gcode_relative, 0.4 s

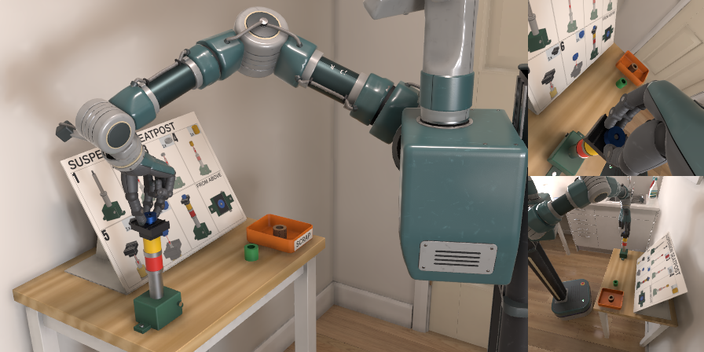R 560 -67 979, 2 0 -100, -26 -96 -1, 19, tips 11 29 124, 24 60 124, 7 67 126, -10 43 56, -22 42 51. Base. Camera 135 979 1469, 18 -92 -36, -98 -18 -3

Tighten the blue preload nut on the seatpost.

G91 G1 X-1.1 Y-0.3 Z5.1 A0.1 B-0.1 C-9.5 S22.5
M100 (thumb) 1.9 -14.1 3.4
M100 (index) 0.4 3.4 0.3
M100 (middle) 0.4 5.6 1.4
